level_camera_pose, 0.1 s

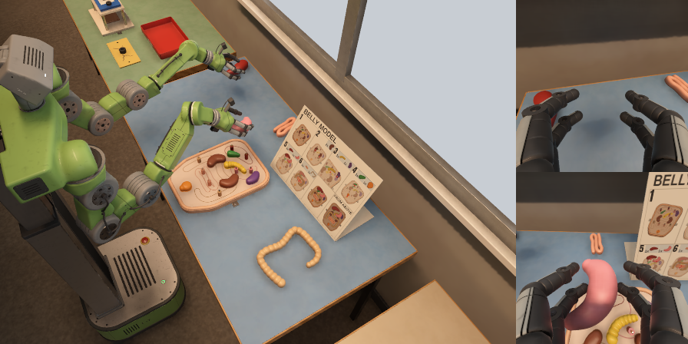R -63 1115 1089, 63 64 44, 57 1 -82, 63, tips 18 -40 147, 18 39 147, -18 29 148, -18 -29 148. L -96 1174 1492, 77 59 25, 31 0 -95, 66, tips 18 41 147, 18 -41 147, -18 -38 147, -18 37 147. Base. Camera 1316, 0 79 61, 100 0 0
R484779522563564544557501418063t500500500i500500500m500500500r500500500 L476794623577559525531500405066t500500500i500500500m500500500r500500500 B500500500

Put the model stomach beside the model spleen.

R487785508571565527536500407063m500488497r500512498
